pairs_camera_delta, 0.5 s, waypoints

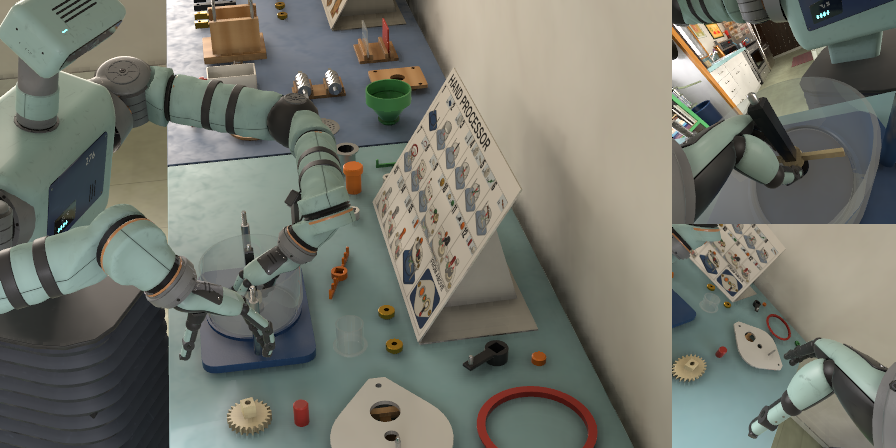R -136 154 1334, 4 84 55, 99 -10 8, 81, tips 13 -10 103, 18 89 104, 3 89 105. L -130 115 1727, -17 62 76, 81 -35 47, 23, tips 13 -21 105, 20 -57 105, 6 -56 105. Base. Camera 1082, -4 -84 -55

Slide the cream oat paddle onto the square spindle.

R: position x=+0 y=+0 z=+0 thumb thumb_x=+0 thumb_y=+0 thumb_z=+0 | L: position x=+0 y=+1 z=+1 rotation rx=-0.1 ry=+0.1 rz=-0.1 grip=-15 thumb thumb_x=+0 thumb_y=-3 thumb_z=+0 index index_x=+0 index_y=+2 index_z=+0 middle middle_x=+0 middle_y=+2 middle_z=-1 | base forward=+0 left=+0 turn_left=+0.0
